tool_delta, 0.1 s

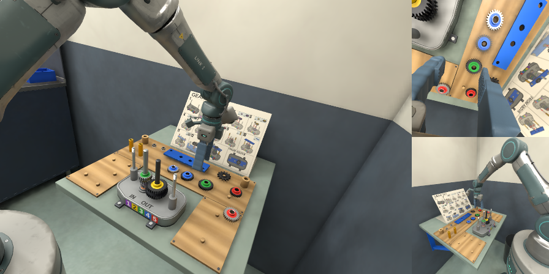R 57 382 586, 1 100 7, 33 -7 94, 67. Base. Camera 503, 7 45 89, 99 -16 0

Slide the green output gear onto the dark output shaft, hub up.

R478515550499499500500
